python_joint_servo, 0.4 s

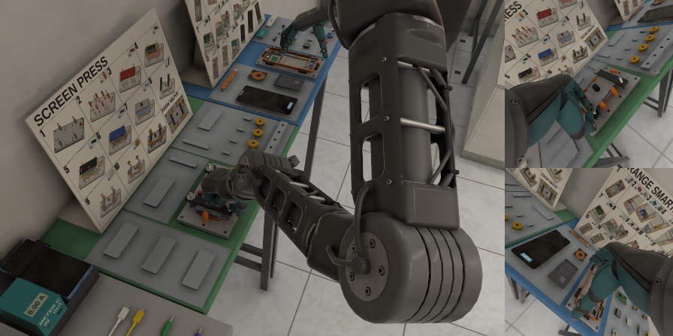R joints -67 -6 23 137 40 -39 -33, 158 -339 91, 0 0 -100, 100 0 0, 96, tips 15 -12 123, 21 106 124, 4 106 125, -13 107 122. L joints -31 64 -33 129 -5 -34 45, 242 221 55, 0 0 -100, -86 51 0, 4, tips 17 -33 107, 19 -59 108, 7 -44 68, -10 -41 60. Torso joints 565. Base. Camera 83 781 801, 13 -67 -73, -98 -21 2
right.servo_j([-1.162, -0.105, 0.406, 2.383, 0.700, -0.684, -0.580])
right.gripper.move(0.096)
right.move_thumb(0.015, -0.012, 0.123)
right.move_index(0.021, 0.106, 0.124)
right.move_middle(0.004, 0.106, 0.125)
right.move_ring(-0.013, 0.107, 0.122)
left.servo_j([-0.543, 1.121, -0.582, 2.247, -0.080, -0.585, 0.794])
left.gripper.move(0.004)
left.move_thumb(0.017, -0.033, 0.107)
left.move_index(0.019, -0.059, 0.108)
left.move_middle(0.007, -0.044, 0.068)
left.move_ring(-0.010, -0.041, 0.060)
torso.move(0.565)
base.move(0.000, 0.000, 0.000)

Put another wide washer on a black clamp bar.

right.servo_j([-1.162, -0.104, 0.406, 2.383, 0.701, -0.684, -0.580])
left.servo_j([-0.539, 1.110, -0.588, 2.230, -0.083, -0.577, 0.789])
left.gripper.move(0.001)
left.move_thumb(0.017, -0.034, 0.106)
left.move_index(0.019, -0.056, 0.107)
left.move_middle(0.007, -0.044, 0.067)
